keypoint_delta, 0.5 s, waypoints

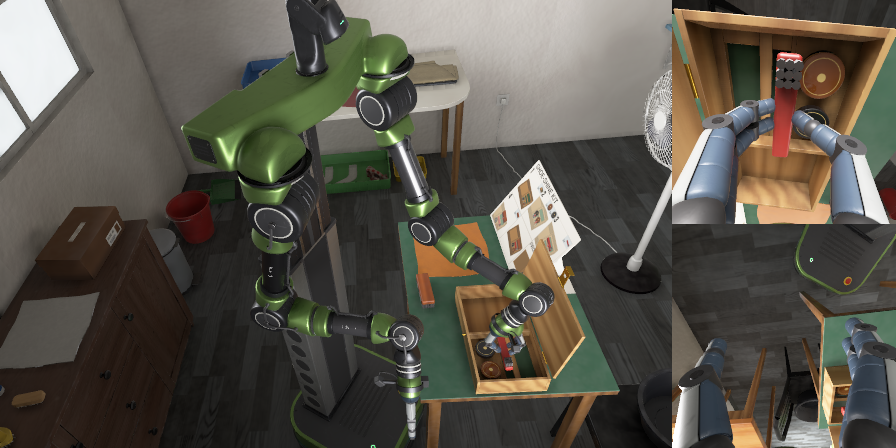R 57 1202 593, 0 100 0, 4 0 100, 126, tips 0 -75 146, 12 74 147, -12 74 147. L 355 1273 785, 7 100 0, -100 7 2, 16, tips 0 17 144, 12 -17 147, -12 -17 147. Base. Camera 2151, -8 67 73, 99 11 0

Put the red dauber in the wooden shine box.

R501500500500501500498500500i500500500m500500500 L507517500514499501484501501t500482492i500518493m500517494 B500500500
